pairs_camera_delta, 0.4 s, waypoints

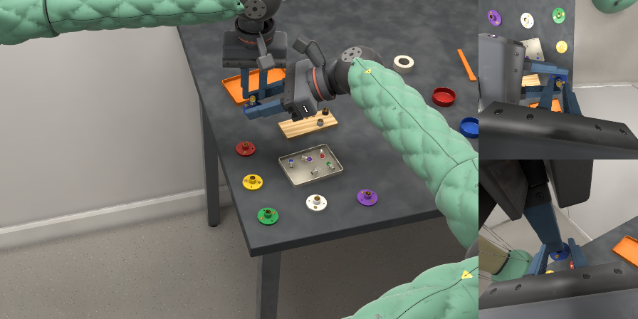R 28 -104 1272, -89 25 39, 9 -73 68, 38. L 27 -126 1248, 0 68 73, -100 -2 2, 18. Camera 1019, 0 -68 -73

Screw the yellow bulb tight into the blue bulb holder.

R: position x=+0 y=+0 z=+0 rotation rx=+0.0 ry=-0.2 rz=-0.3 grip=-38 | L: position x=-1 y=+5 z=+5 rotation rx=-0.1 ry=-33.6 rz=-36.1 grip=-3
